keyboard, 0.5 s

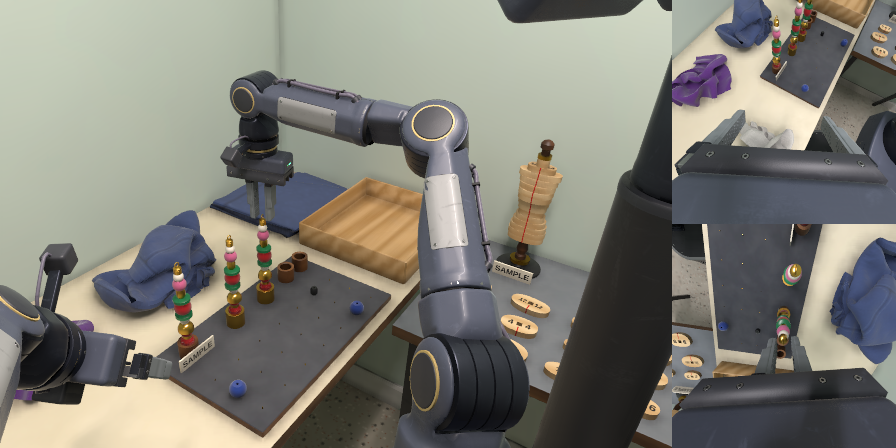R -123 492 874, 0 100 0, -95 0 32, 20. L -245 461 452, 9 76 65, 99 0 -14, 110. Camera 1489, 2 51 86, 100 -3 0

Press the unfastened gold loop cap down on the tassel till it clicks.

R> d6 r3 w15 z45
